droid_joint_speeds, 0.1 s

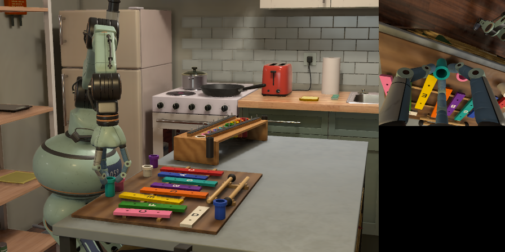R joints 58 43 71 8 62 -141, 313 -522 62, 0 0 -100, 19 98 0, 28, tips 0 -23 146, 19 11 146, -19 11 146. Torso joints 265. Base. Camera 1011 -1837 483, -33 93 -19, 94 33 -1

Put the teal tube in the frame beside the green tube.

[0.00, -0.09, -0.02, -0.01, 0.10, 0.01, 0.91, 0.000, 0.000, 0.000, 0.000, 0.000, 0.000, 0.000, 0.000, 0.000, 0.000, 0.000, 0.000, 0.00]
